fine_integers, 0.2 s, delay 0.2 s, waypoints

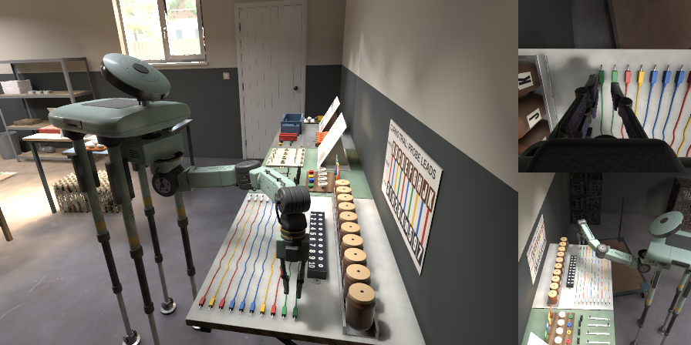R 872 -201 908, 7 -15 -99, -94 -35 -1, 20. Base. Camera 1137 -781 1501, -49 79 -38, 86 51 -3
87213,-20053,90826,25007,-17414,2259,2030,0,0,0

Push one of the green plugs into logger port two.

87983,-18884,90227,25025,-17412,1993,2029,-25,-3,-1
